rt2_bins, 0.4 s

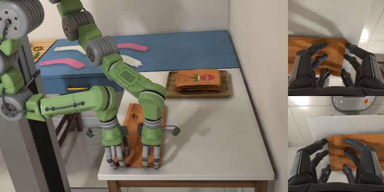R 315 -208 798, 10 4 -99, -1 100 4, 44, tips 18 -30 146, 18 30 146, -18 30 146, -18 -30 146. L 426 -207 798, -10 4 -99, 1 -100 -4, 46, tips 18 30 146, 18 -31 146, -18 -31 146, -18 31 146. Base. Camera 569 -1146 1562, -14 87 -48, 99 10 -9

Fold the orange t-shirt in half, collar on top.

0 128 130 128 128 128 128 184 128 132 128 128 124 128 128 124 128 128 131 128 128 130 128 128 128 128 182 128 124 128 128 132 128 128 132 128 128 124 128 128 128 128
